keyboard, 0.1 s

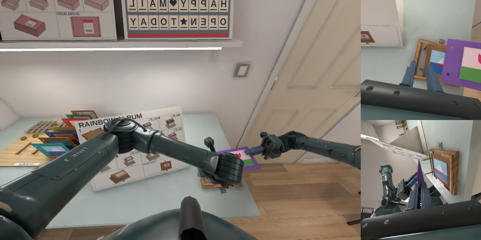R 295 443 318, -96 22 -15, 22 98 2, 4. L 111 458 255, -3 87 49, 100 1 5, 24. Base. Head 4 39. Camera 556, 0 63 78, 100 0 0

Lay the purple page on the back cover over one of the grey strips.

R> a9 f1 s1 x4 L> a2 r4 s8
